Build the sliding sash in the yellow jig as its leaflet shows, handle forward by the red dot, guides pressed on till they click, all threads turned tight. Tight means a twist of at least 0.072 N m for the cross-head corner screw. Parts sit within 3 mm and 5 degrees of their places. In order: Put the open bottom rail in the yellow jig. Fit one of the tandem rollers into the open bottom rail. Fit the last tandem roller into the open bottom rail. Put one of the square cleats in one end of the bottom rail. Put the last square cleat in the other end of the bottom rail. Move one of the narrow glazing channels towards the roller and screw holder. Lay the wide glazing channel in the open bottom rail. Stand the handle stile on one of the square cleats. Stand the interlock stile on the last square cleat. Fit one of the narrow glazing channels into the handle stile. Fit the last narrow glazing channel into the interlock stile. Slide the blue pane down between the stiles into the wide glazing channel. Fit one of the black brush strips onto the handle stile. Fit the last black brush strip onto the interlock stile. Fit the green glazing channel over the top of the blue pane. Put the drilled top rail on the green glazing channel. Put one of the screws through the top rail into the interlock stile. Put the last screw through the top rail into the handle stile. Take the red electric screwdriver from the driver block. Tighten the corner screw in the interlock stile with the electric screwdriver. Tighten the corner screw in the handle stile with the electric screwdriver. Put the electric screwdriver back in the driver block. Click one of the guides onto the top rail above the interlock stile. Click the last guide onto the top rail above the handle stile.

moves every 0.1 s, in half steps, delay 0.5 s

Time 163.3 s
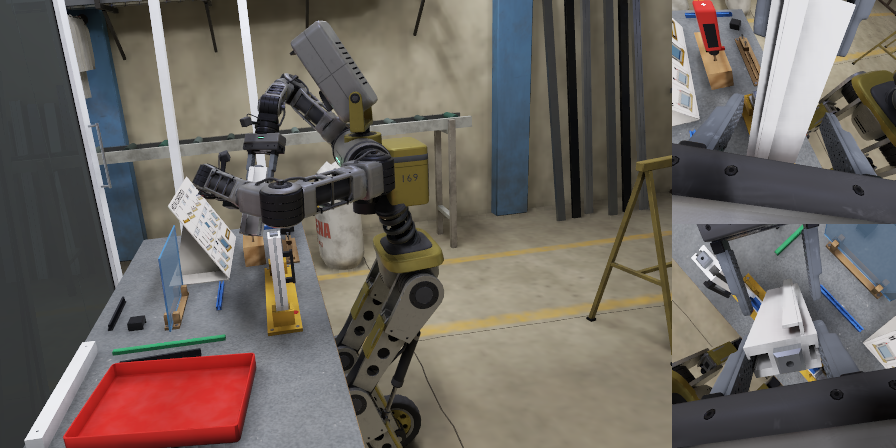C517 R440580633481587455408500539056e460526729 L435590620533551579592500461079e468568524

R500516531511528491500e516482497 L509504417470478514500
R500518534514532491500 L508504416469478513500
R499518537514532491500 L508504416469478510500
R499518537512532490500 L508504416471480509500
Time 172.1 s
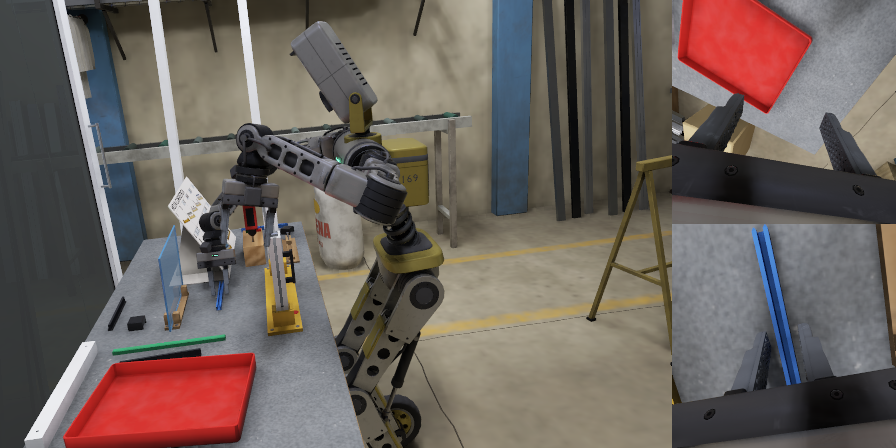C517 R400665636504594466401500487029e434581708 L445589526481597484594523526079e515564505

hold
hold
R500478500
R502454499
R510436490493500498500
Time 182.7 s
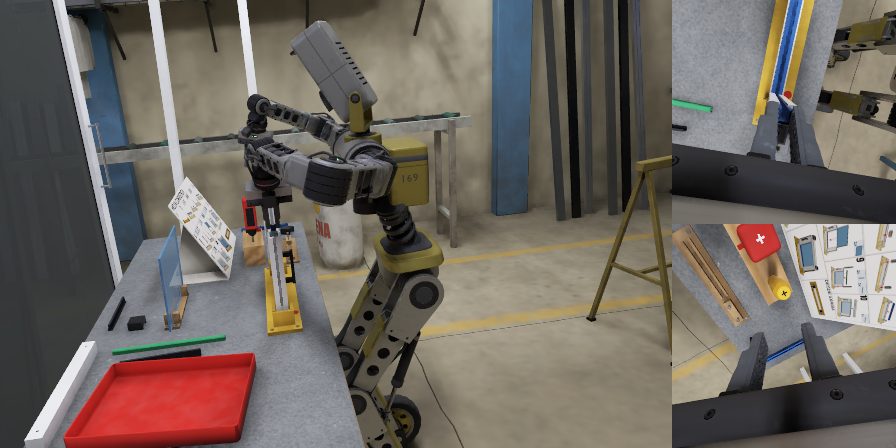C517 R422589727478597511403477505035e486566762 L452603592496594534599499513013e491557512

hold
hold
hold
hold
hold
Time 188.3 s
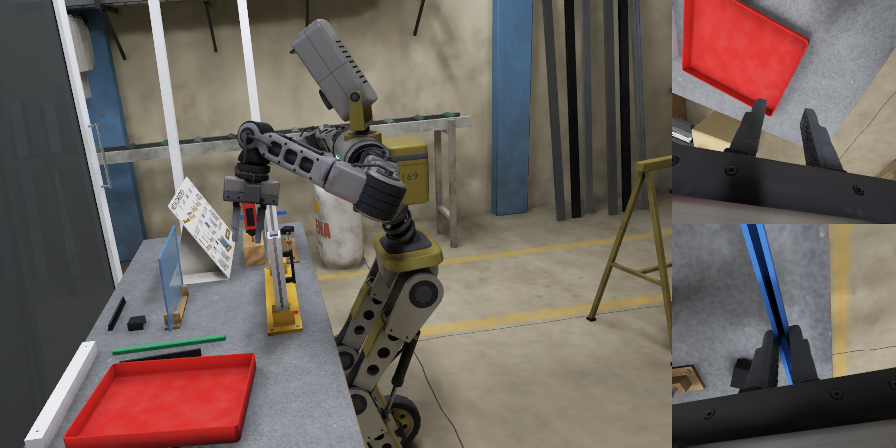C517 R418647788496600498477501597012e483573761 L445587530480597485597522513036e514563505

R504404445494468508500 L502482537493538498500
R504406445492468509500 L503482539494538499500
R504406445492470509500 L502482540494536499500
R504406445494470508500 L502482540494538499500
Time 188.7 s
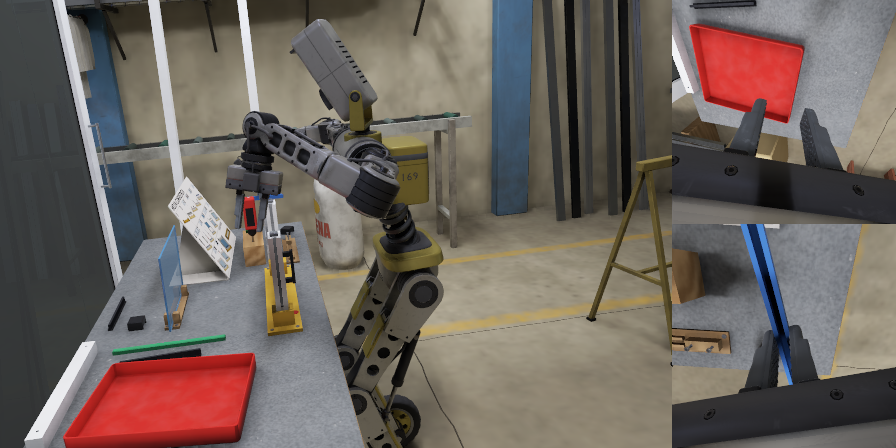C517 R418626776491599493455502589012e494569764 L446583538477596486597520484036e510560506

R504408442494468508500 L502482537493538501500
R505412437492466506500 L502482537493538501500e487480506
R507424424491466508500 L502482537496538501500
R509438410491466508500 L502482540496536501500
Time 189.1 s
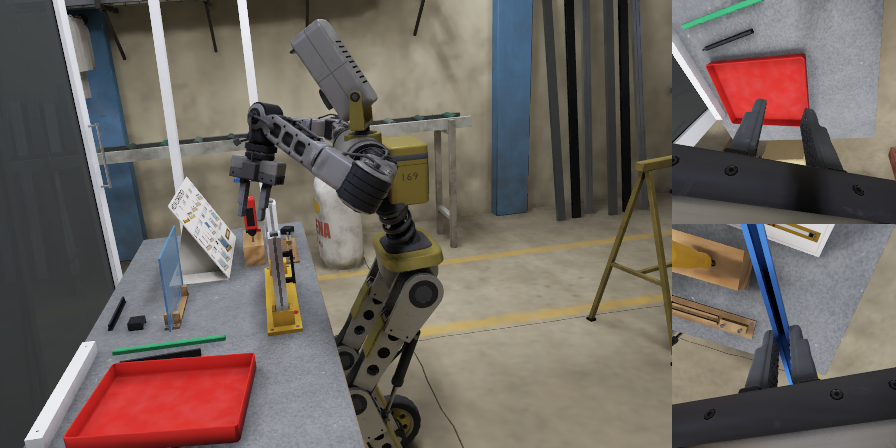C517 R419605765486598486435502576012e497567764 L446579546475596488588518457036e506558507

R511458400489466506500 L502482540494536502500
R512478395490466503500 L501482538494538502500
R512492389488468502500 L503482539494538502500
R514498388488468502500 L503482539495538504500
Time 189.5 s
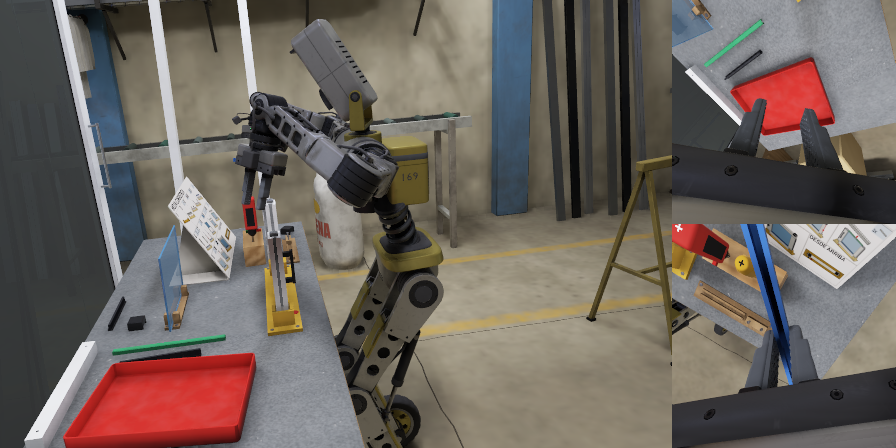C517 R421586751485596477418501558012e493566764 L447575555471595491572516432036e503554508

R514498388487470503500 L502482540495538504500
R514500388487470503500e474492490 L502480540495538504500
R512500389488468502500e467488488 L502480540495538504500
R513498390488470502500 L502482540497538505500
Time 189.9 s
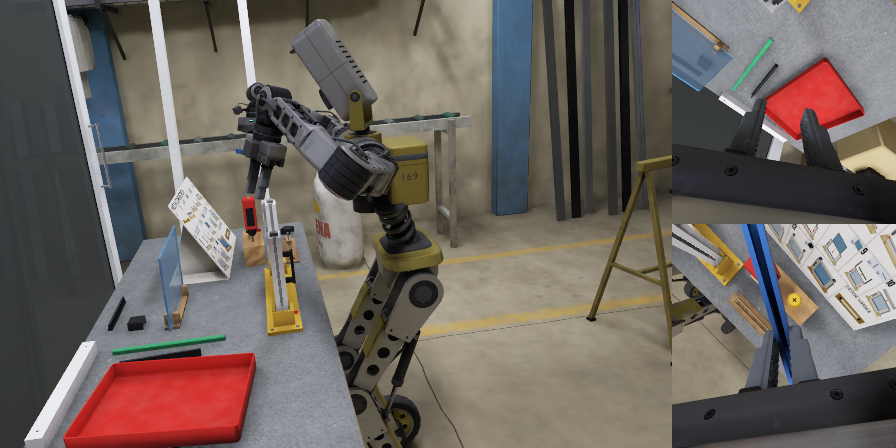C517 R423580728488594467407501536012e489566763 L447571563468594495550513414036e499551510

R513500393488472502500 L502482540497536505500
R514500400490472500500 L502482540497536505500
R511500416490476500500 L502482540497538505500
R509500426492480499500 L503482539498538507500
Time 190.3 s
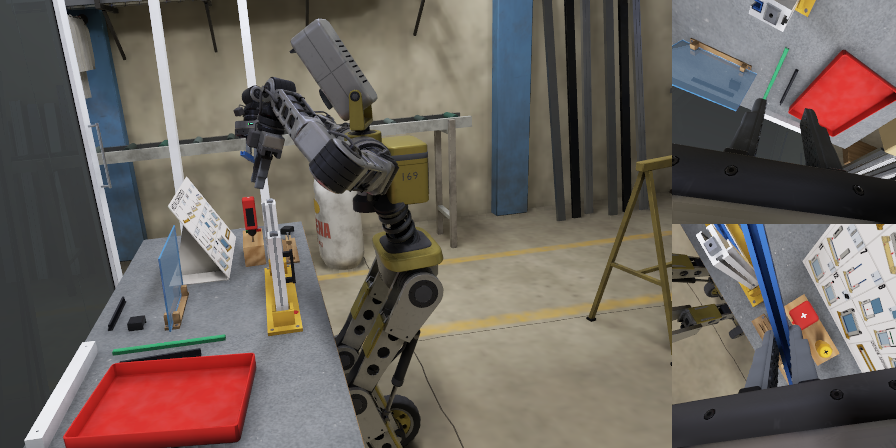C517 R426580704495591458401501512012e483564761 L448567572464593502522510403036e495547512

R511498419492478499500 L505482540498538507500e489488509
R514498403490472498500e440490459 L503482542499538506500e488488510
R516498394489470496500e432490449 L503480542499538506500
R515498392489470496500e430494441 L503480539499538506500
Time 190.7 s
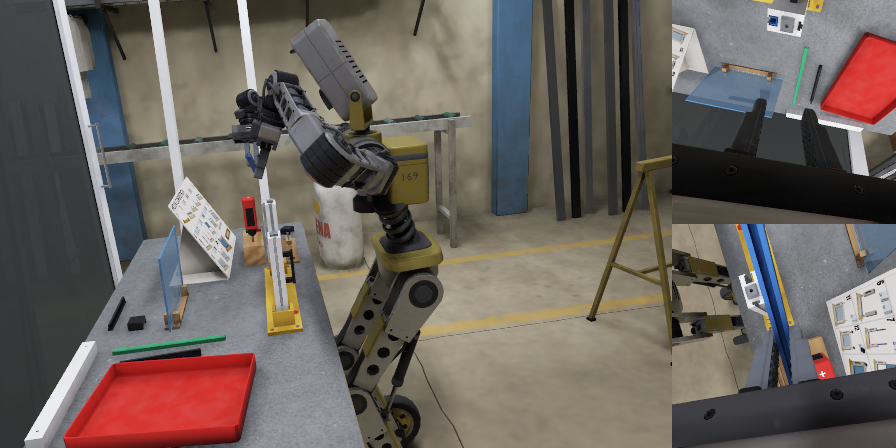C517 R429580682504587452400500492012e472563756 L448563581462592510494508400036e490545515

R516498394489470496500e431496432 L505482540501538507500
R518498392489470496500e434496423 L505482540501536507500
R517498395490470498500 L503482542501536507500
R515500405492472496500 L503482542501538507500
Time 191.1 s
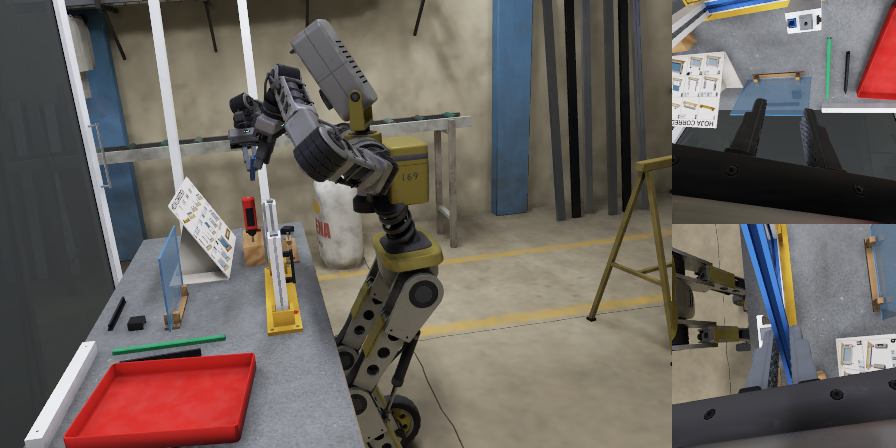C517 R432579662516584448404501472012e459561747 L449559590462590520466506406036e487542517

R512500423492478496500 L505482540501538507500
R508498447493486498500 L506482539501534507500
R504498473 L507486531501526504500
L504490520500520503500
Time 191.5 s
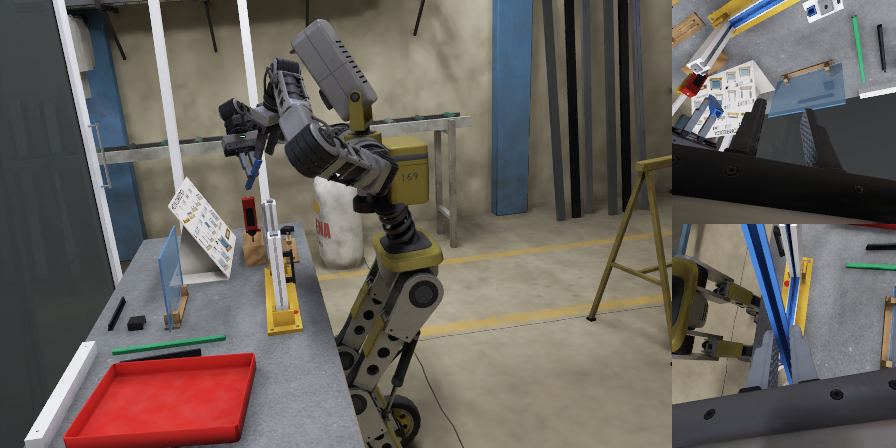C517 R436579639530580448413501451012e444560731 L450555598464588530441503420036e483541520

R500500500500500500500 L500496510
hold
R500500500
hold
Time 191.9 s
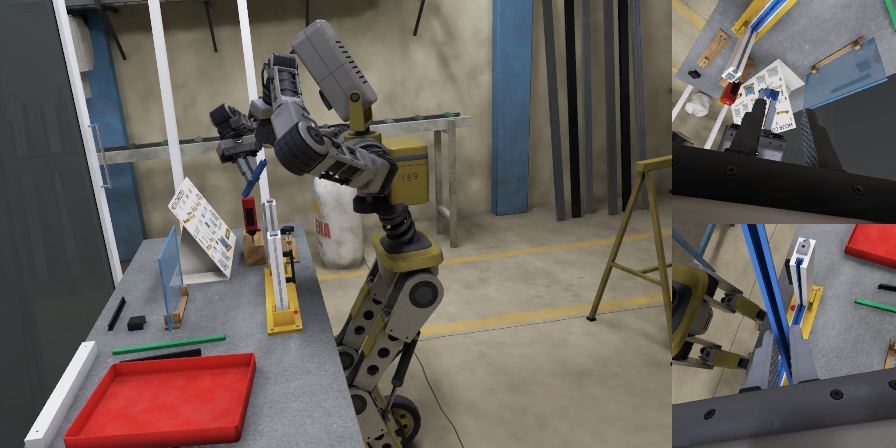C517 R438579627538577448419500441012e438561720 L451551606469587539422500437036e478540524

L498502501
L495516507503500500500
L492532512
L489540515
L487538519
L488534517e491506502
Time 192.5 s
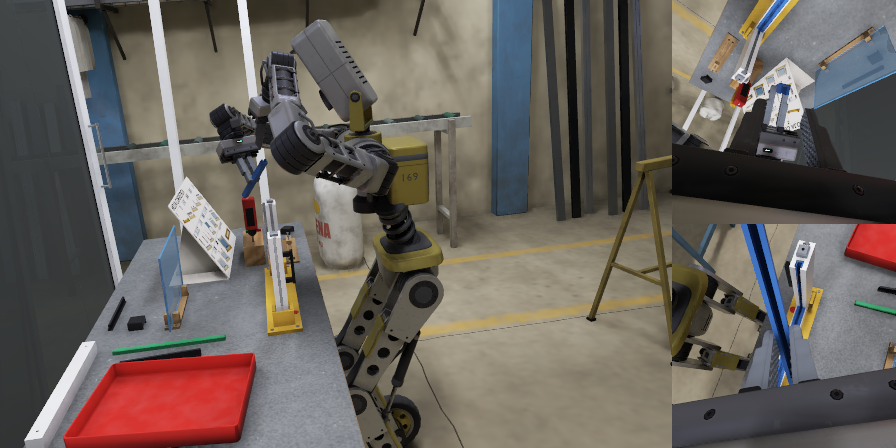C517 R438579627538577448419500441012e438561720 L451551608470587540420500440036e477540525

L490530513
L494518508
hold
hold
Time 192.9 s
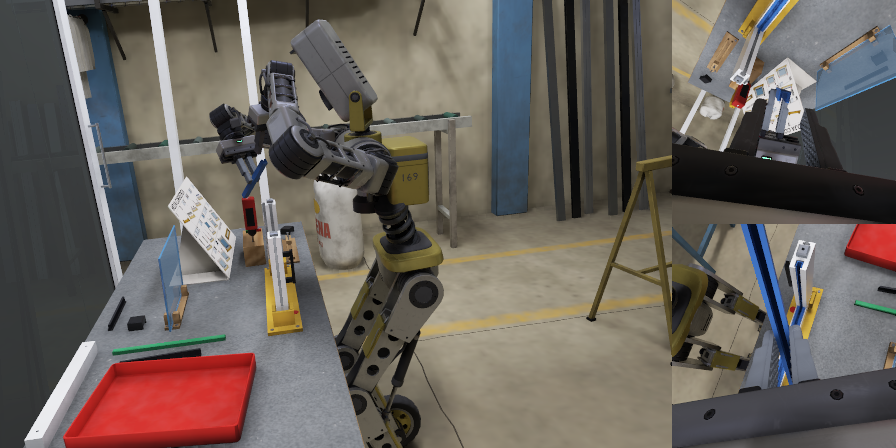C517 R438579626538577448419500441012e438561720 L449557610470586541420500441036e475544525

L500498500500502500464
hold
L500500500
hold
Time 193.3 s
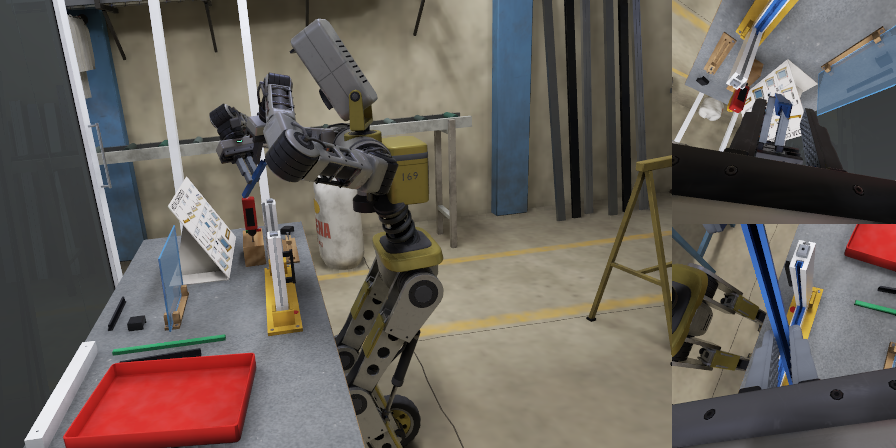C517 R438579627538577448419500441012e438561720 L448563613470586541420500440036e474544525

hold
hold
R500500500500500500523
hold
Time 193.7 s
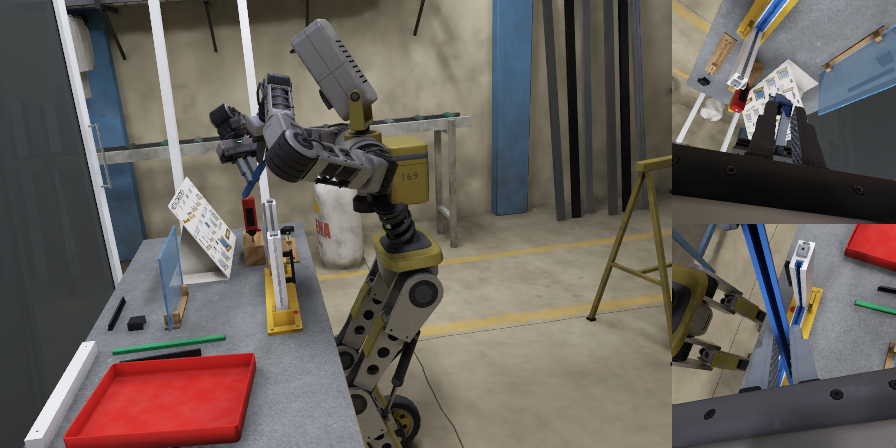C517 R438579627538577448419500441012e438561720 L448562613471586541419500441013e473544525

hold
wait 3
R495490507
R485472520
R477456535
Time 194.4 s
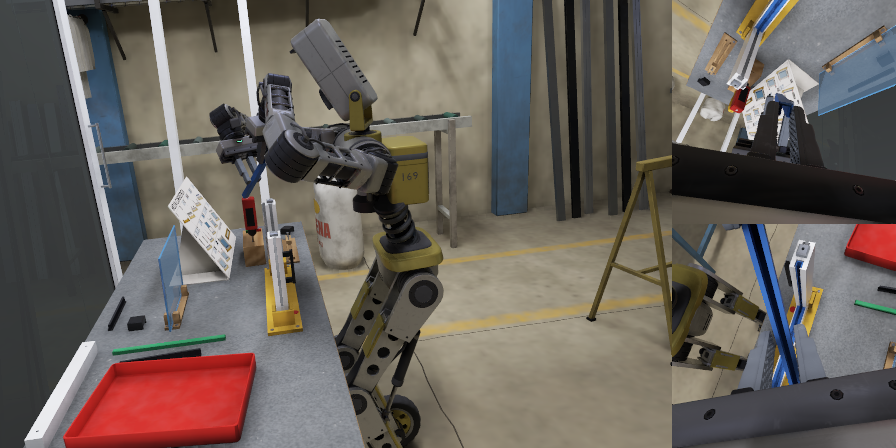C517 R438579627538577448419500441035e438561720 L448562613471586541419500441013e474544525

R471448547501502502500
R474464563506508508500
R479494582513516513500
R485516595518522516500 L496498501500494500500
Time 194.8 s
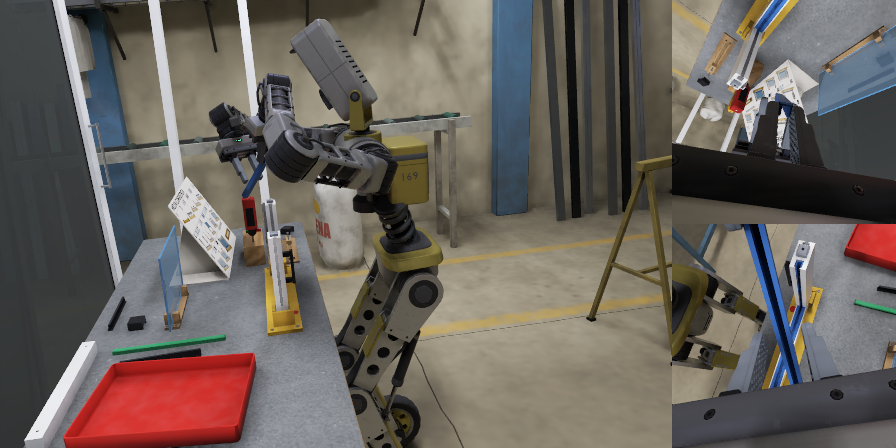C517 R436576628538577448419500441035e438560720 L448562613471586541419500441013e473544525

R486524597520524518500 L487496503497486497500
R488524595520524518500e555494566 L478494505495476494500
R488526598520524518500 L472492507495468491500
R489524600521522516500 L468490508494466489500
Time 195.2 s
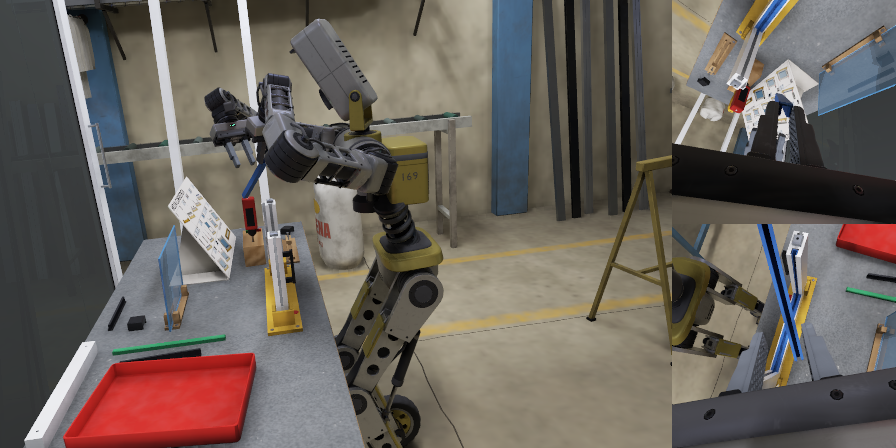C517 R431569642531581450416499446035e443556728 L448562613471586541419500441013e473544525

R488524598520522515500 L468490508492464491500
R488524598521524513500 L468490508492464491500
R490524601524524514500 L468488508492464491500
R490524601523524512500 L468490508492464491500
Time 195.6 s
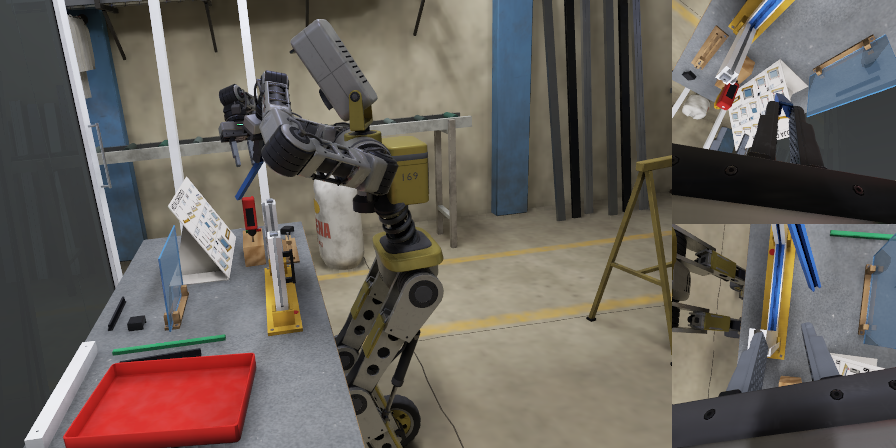C517 R428575663511590458408493462035e455556743 L443561614468589534430502429013e471540530

R489524600525524511500 L468490508495464491500e490470542
R490524601526524510500 L469490507495466491500
R492522600526524510500 L472490507495466491500
R492522597523524509500 L475490508498470491500
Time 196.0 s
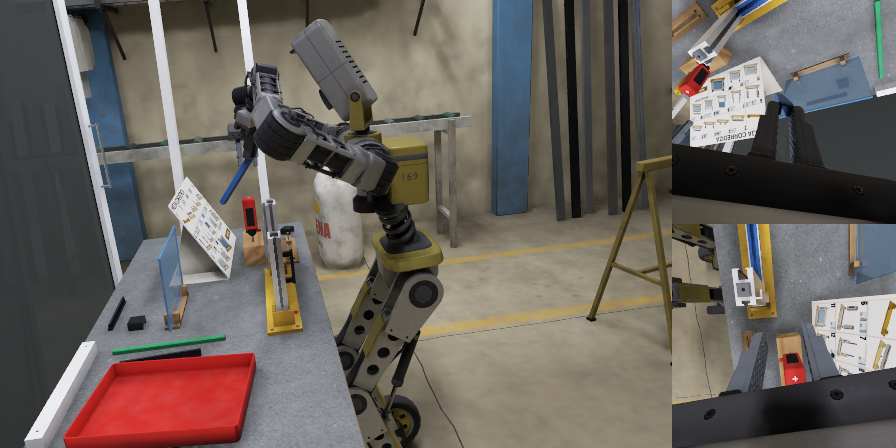C517 R426580685494596473403488477035e466559753 L436559616468593519452502412013e467534539

R492520594522522508500 L479492507498476491500
R495516582521518506500 L481494508499476493500
R496512561515514506500 L483496514498472491500
R496508537509510505500 L485496520500468490500
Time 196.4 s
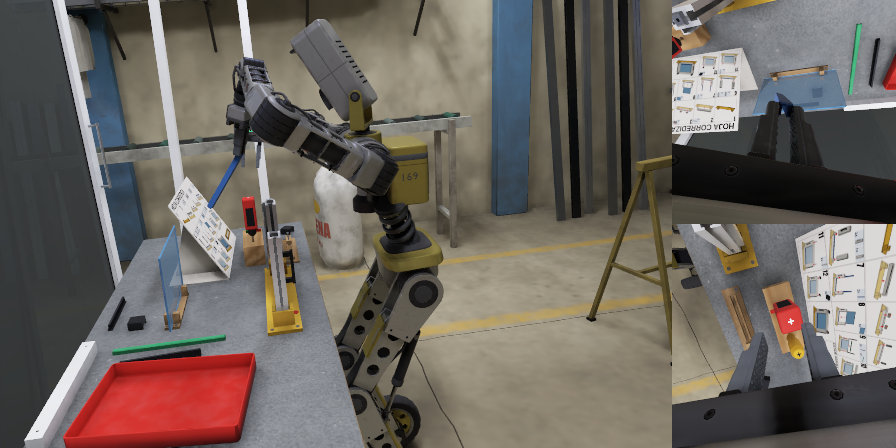C517 R424585707483598493402483493035e477562759 L430557617472596507477501403013e464528548

R499504514504504502500 L488496526501464489500
L491498530504464489500
L497500534504466489500
R500500500 L498500535502464490500e497490547
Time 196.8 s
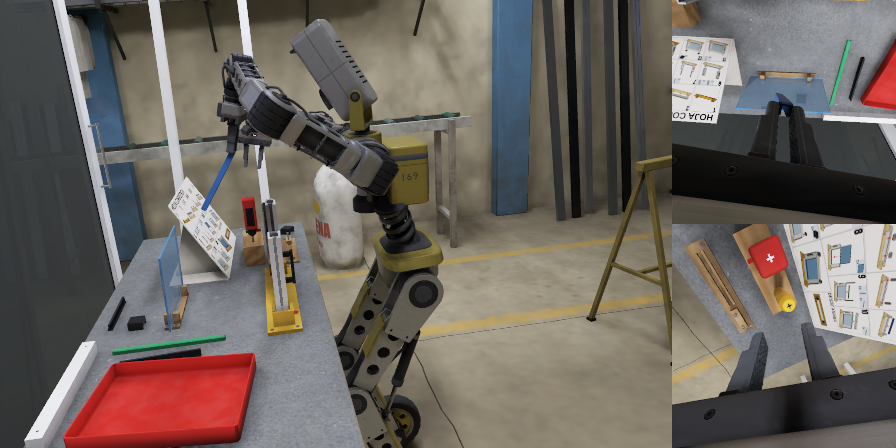C517 R422589725478597509403478504035e485565762 L425555619478597501497501400013e462526555

L498500535504464489500e497492547
L496500537505464491500e494498543
L496500537507464489500e495500541
L498500538507466489500
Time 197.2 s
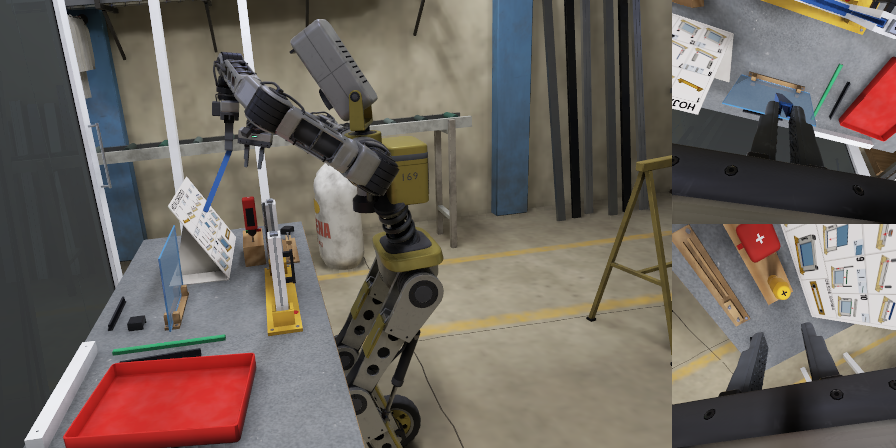C517 R422589726478597511403477505035e486565762 L424555626486599498524501403013e460524565

L499500537508466491500
L501502536508464491500
L505500535509464492500
L511500532509464492500
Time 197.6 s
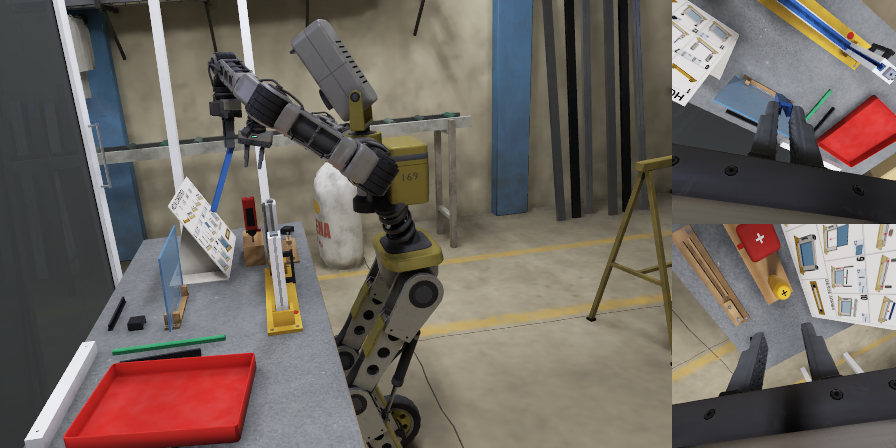C517 R422589727478597511403477505035e486565762 L423555634495600499550501413013e459523575

L516500529511464494500
L520500528511466494500
L524498527512466495500e507490489
L529498526512464495500e510486484
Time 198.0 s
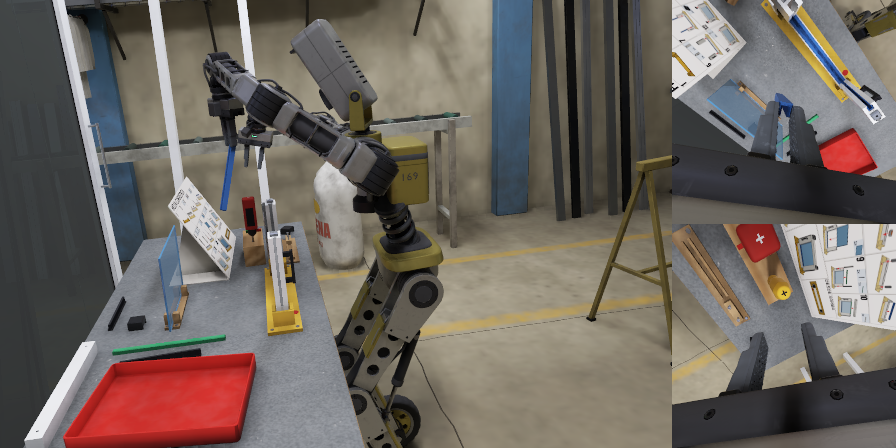C517 R422589727478597511403477505035e486565762 L423555642502600504571501430013e458524582

L530498524512464495500
L528500524513464497500
L528500524513464497500
L528498524512464495500
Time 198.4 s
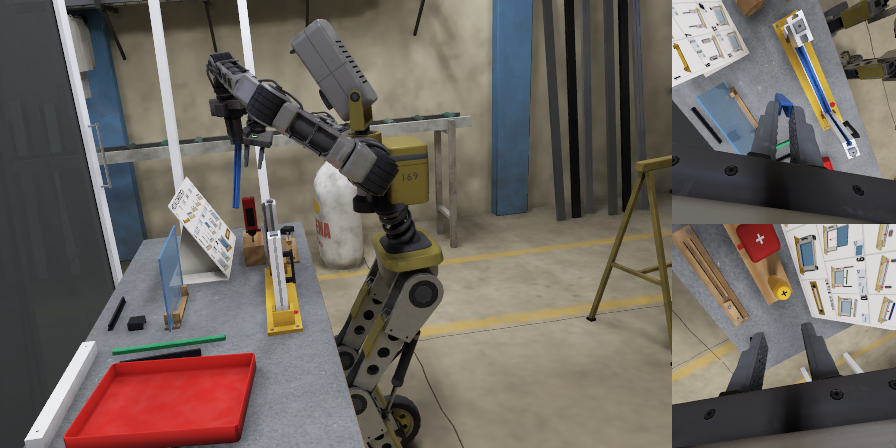C517 R422589727478597511403477505035e486565762 L428555648504599513587503451013e459523581

L529498526512464495500
L528498524512466495500
L528498521512466495500
L522504518510472497500e518480490
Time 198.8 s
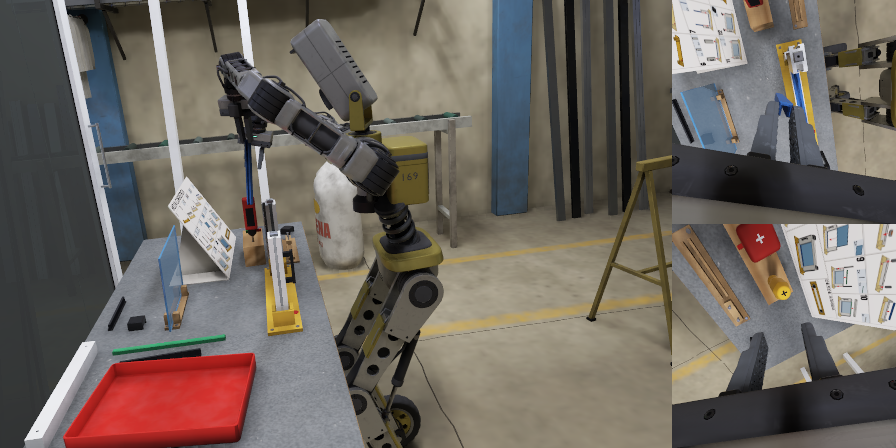C517 R422589727478597511403477505035e486565762 L434555653502597523597504477013e461521577

L515514511506482498500e518482493
L508516506504490499500e510490497
L503508503
hold
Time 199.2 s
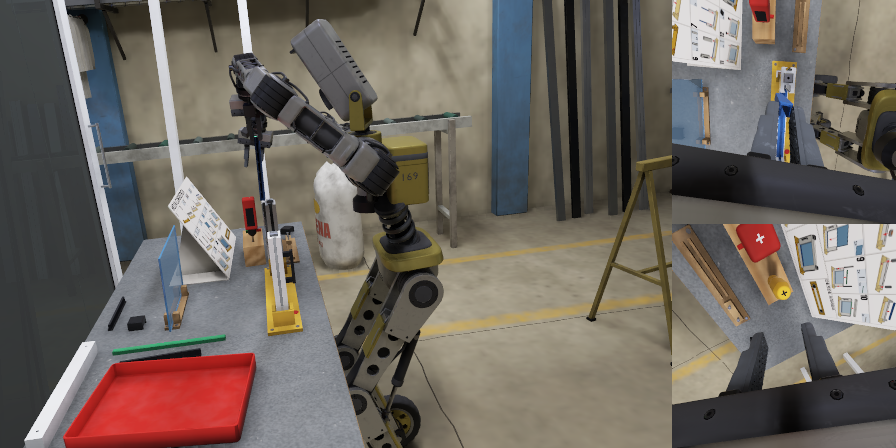C517 R422589727478597511403477505035e486565762 L440554658498595531600501504013e464518574

hold
L500506497497500500500
L500512497
L502516499
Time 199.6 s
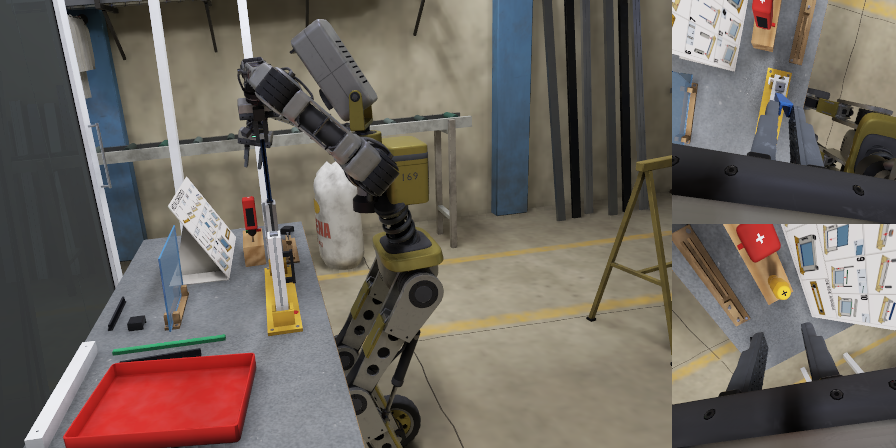C517 R422589727478597511403477505035e486565762 L442557660496594534599500513013e466516573

L500516500
L500514500e503496500
L500512500
hold
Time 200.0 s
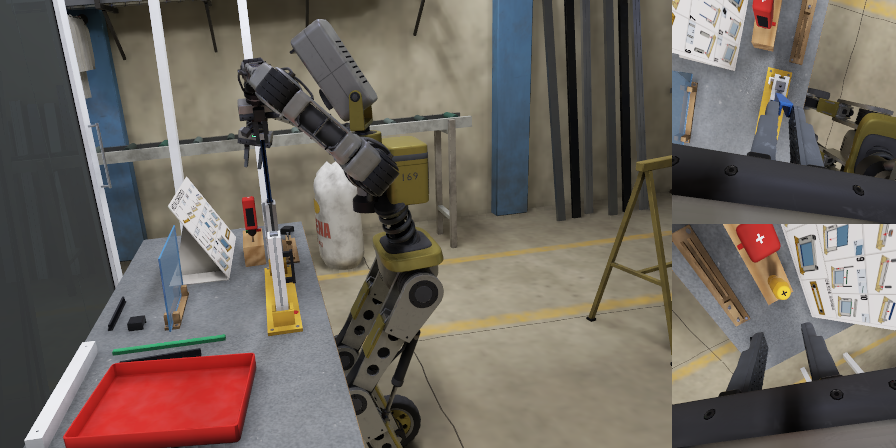C517 R422589727478597511403477505035e486565762 L442558660496594533599500513013e466516573

hold
L500500500
hold
L500504500498500501500
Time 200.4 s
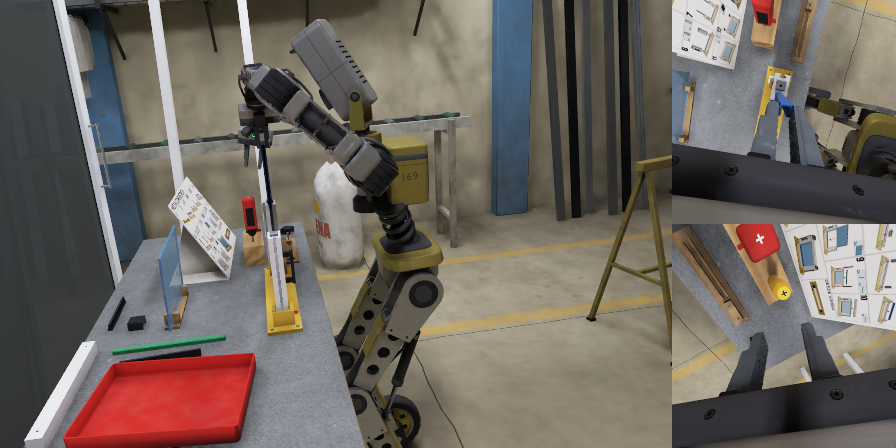C517 R422589727478597511403477505035e486565762 L442561660496594533599500513013e466516573

L500526500e500500500
L500552500e499502498
L499570498e499502498
L500580500e498502504
L502584499e496504508
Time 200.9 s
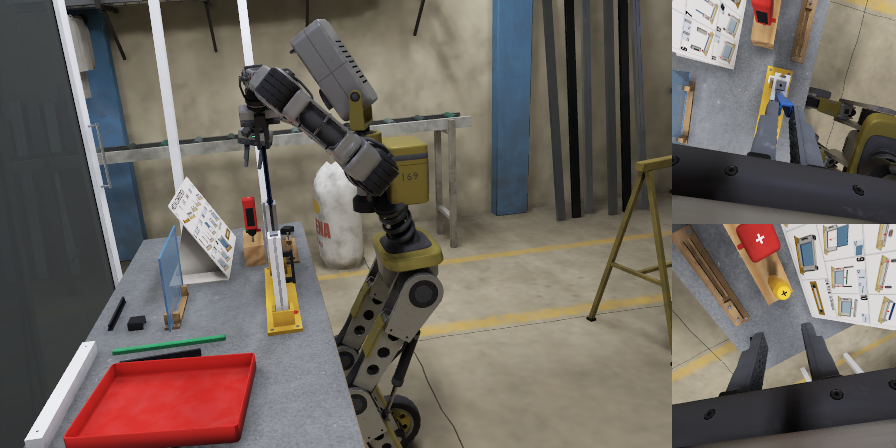C517 R422589727478597511403477505035e486565762 L442562660495594533599500513013e466516573

L502582499e495504512
L500582500e493504516
L500580500e492506522
L499568498e494506521
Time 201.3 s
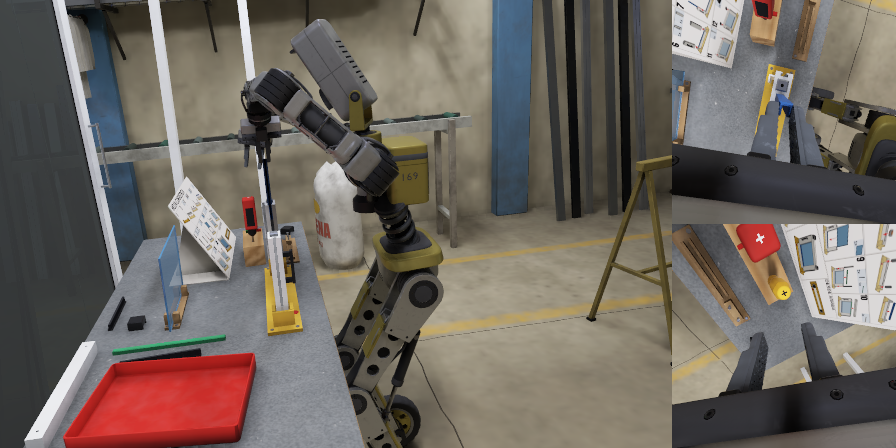C517 R422589727478597511403477505035e486565762 L442576660495594533599501513013e465516573

L500552500e496506517
L502536499e496504514
L502526499e498502510
L500514500e499500506
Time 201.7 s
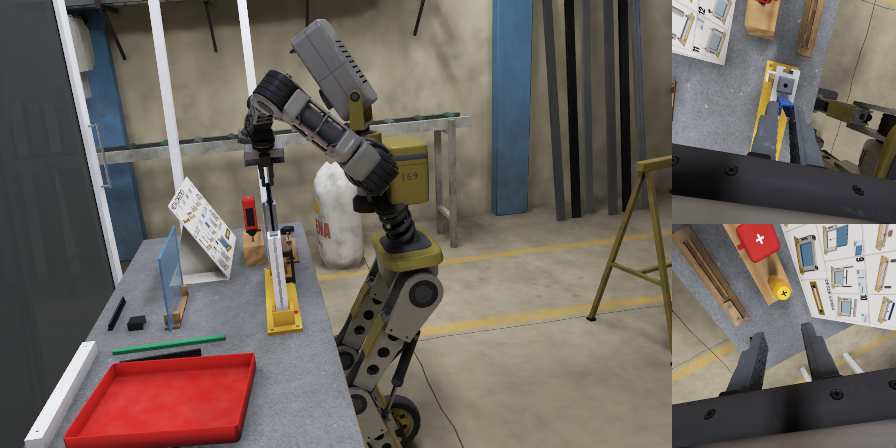C517 R422589727478597511403477505035e486565762 L442594660495594533599500513013e464518577

L500504500e500500503
hold
hold
L500500500500500500513
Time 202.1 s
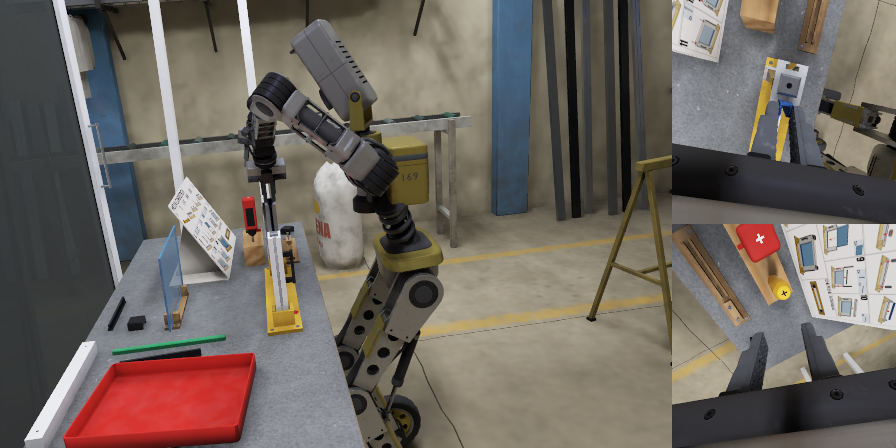C517 R422589727478597511403477505035e486565762 L442603660495594533599501513013e463519580

hold
hold
hold
hold
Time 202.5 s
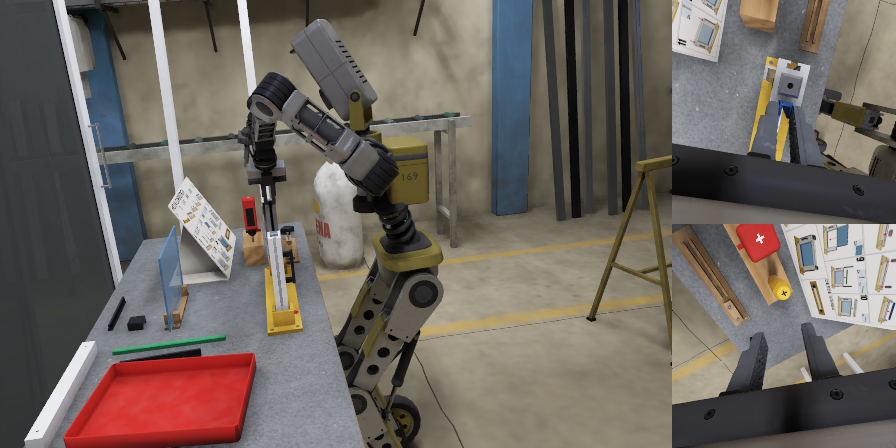C517 R422589727478597511403477505035e486565762 L442604660495594533599501513013e463519580

hold
R490504475496498498495 L502476493
R477508447492496496500 L502454483
R464512421489496496500e443484477 L502452455497500500500
R458516408485494494500 L501464426493498501500
R457516401483494496500 L501478406491496502500e537478431
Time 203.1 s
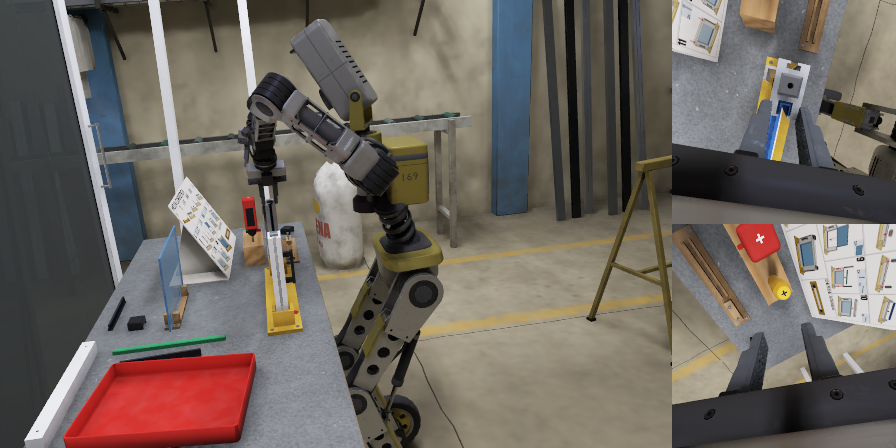C517 R422589727478597511403477505035e486565762 L442604660495594533599501513026e463519580

R456518399485494494500 L502490395490496503500
R454516400484494493500 L502496392487496503500
R456516399482492494500 L501498391487494503500
R457514401483492496500 L502498389487494503500
